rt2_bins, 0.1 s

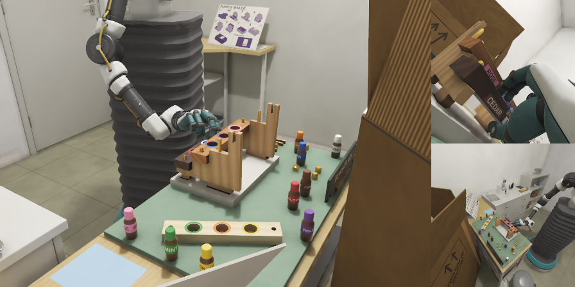R 318 -485 79, 53 -75 -40, 45 -16 88, 39, tips 15 20 124, 24 74 125, 6 73 125, -10 40 66, -22 39 59. Base. Camera 547 -1372 513, -21 88 -43, 97 23 0

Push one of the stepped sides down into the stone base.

0 123 130 135 136 128 118 152 128 128 128 128 128 128 128 128 128 128 128 128 128 128 128 128 128 128
